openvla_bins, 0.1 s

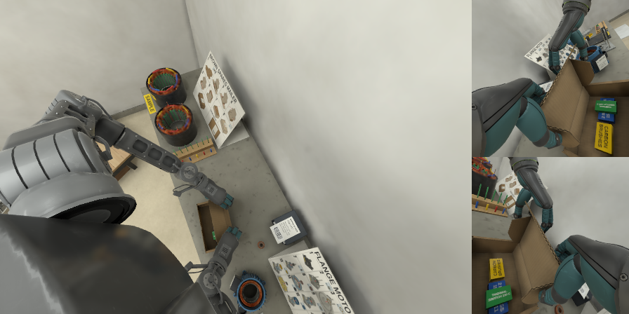R -30 326 798, 11 21 97, 47 -87 13, 51, tips 13 13 124, 21 79 125, 4 79 125, -12 80 122. L -66 192 851, 19 43 88, -83 -40 38, 52, tips 13 -13 124, 21 -79 126, 4 -80 126, -13 -80 122. Base. Head 55 69. Camera 1028, 0 -36 -93

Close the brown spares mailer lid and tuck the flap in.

121 132 132 130 131 126 129 128 128 128 128 128 128 128 128 128 128 128 128 121 131 132 128 131 127 130 128 127 128 128 128 128 128 128 128 128 128 128 128 128 128 128 128
